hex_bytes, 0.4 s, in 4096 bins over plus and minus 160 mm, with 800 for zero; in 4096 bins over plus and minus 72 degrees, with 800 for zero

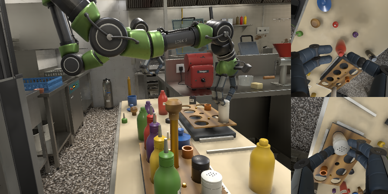R 270 192 706, -8 99 -8, -82 -11 -57, 25, tips 0 -18 142, 12 24 146, -12 22 146. L 32 131 1022, 0 100 0, 80 0 60, 28, tips 0 23 129, 12 -22 131, -12 -22 131. Base. Camera 1238, -1 23 97, 100 5 0

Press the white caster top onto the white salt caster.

7FB7D6946800800800EBF800800800800800800800800800800800800800800800C7B800800800800800800800800800800800800
